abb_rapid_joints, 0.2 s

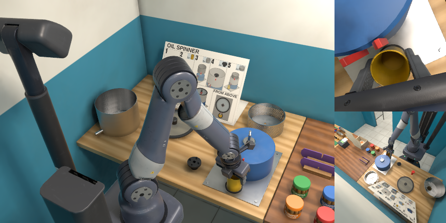R joints 42 28 119 25 21 -53, 346 -215 53, 28 -5 -96, -20 -98 0, 54. Torso joints 474. Base. Camera -459 -487 1065, 64 43 -63, 51 -86 -7
MoveAbsJ [42.2,27.8,118.9,24.8,20.8,-52.7], vmax, fine, tool0;
g_MoveTo 54.5;
Set_torso [473.6];
Set_base [0.0,0.0,0.0];

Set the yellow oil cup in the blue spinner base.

MoveAbsJ [42.2,27.9,118.9,24.7,20.7,-52.7], vmax, fine, tool0;
g_MoveTo 70.8;
Set_base [-0.2,0.1,0.0];
